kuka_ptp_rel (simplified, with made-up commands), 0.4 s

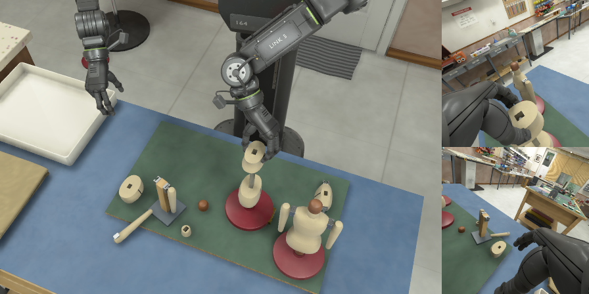R joints 125 99 -122 124 -96 54 -147, 433 -351 245, 0 31 -95, 100 0 0, 72, tips 13 -3 105, 19 82 106, 5 82 105, -8 34 55, -18 32 50. L joints 131 1 -134 93 98 -75 154, 561 50 292, 31 -10 -94, -34 -94 -1, 35, tips 13 -12 105, 20 -61 105, 6 -58 105, -9 -36 47, -18 -35 42. Torso joints 753. Base. Camera 1164 92 1149, -57 -12 -81, -20 98 0

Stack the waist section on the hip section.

R: PTP_REL {A1 -0.02, A2 -0.07, A3 -0.05, A4 -0.10, A5 0.03, A6 -0.08, A7 -0.04}
R: GRIP(73.0)
L: PTP_REL {A1 -9.56, A2 -1.70, A3 -2.27, A4 -0.32, A5 -7.87, A6 2.28, A7 7.89}
L: GRIP(20.8)
